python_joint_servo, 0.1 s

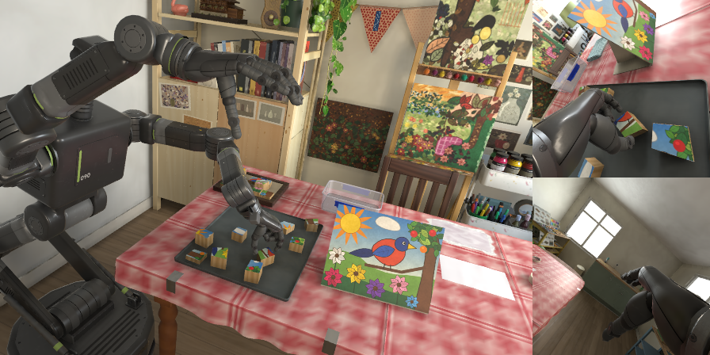R joints 139 26 -91 41 -90 50 -172, 749 -245 551, 63 8 -77, 76 15 63, 96, tips 15 -12 123, 21 106 124, 4 106 125, -13 107 122, -28 104 102. L joints 102 12 -96 66 56 -90 99, 674 97 51, 0 0 -100, -73 -68 0, 34, tips 15 -13 124, 15 -81 125, 7 -44 74, -10 -40 66, -21 -39 60. Torso joints 156. Base. Camera 960 -785 702, -31 86 -41, 91 39 12
right.servo_j([2.435, 0.454, -1.589, 0.718, -1.573, 0.869, -3.002])
right.gripper.move(0.096)
right.move_thumb(0.015, -0.012, 0.123)
right.move_index(0.021, 0.106, 0.124)
right.move_middle(0.004, 0.106, 0.125)
right.move_ring(-0.013, 0.107, 0.122)
right.move_little(-0.028, 0.104, 0.102)
left.servo_j([1.784, 0.205, -1.675, 1.158, 0.977, -1.579, 1.732])
left.gripper.move(0.034)
left.move_thumb(0.015, -0.013, 0.124)
left.move_index(0.015, -0.081, 0.125)
left.move_middle(0.007, -0.044, 0.074)
left.move_ring(-0.010, -0.040, 0.066)
left.move_little(-0.021, -0.039, 0.060)
torso.move(0.156)
base.move(0.000, 0.000, 0.000)

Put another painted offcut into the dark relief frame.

left.servo_j([1.761, 0.204, -1.681, 1.155, 0.960, -1.562, 1.743])
left.gripper.move(0.028)
left.move_thumb(0.015, -0.018, 0.124)
left.move_index(0.015, -0.076, 0.125)
